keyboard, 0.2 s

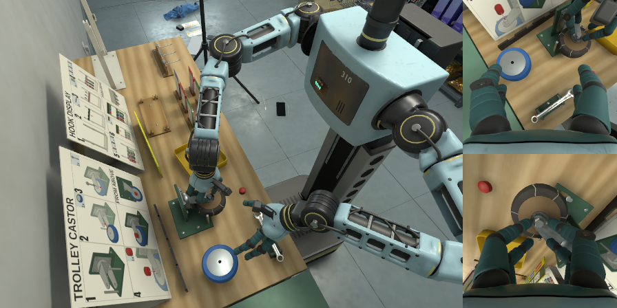R -76 766 411, -7 100 6, -63 0 -78, 23, tips 18 -19 131, 19 19 131, -19 18 131, -19 -19 131. L 47 708 272, -63 77 12, 20 0 98, 112, tips 19 66 132, 19 -66 131, -19 -66 131, -19 66 131. Base. Camera 1672, 0 81 59, 100 -1 0

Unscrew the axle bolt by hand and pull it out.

R> d7 w4 e25 x1 L> x1
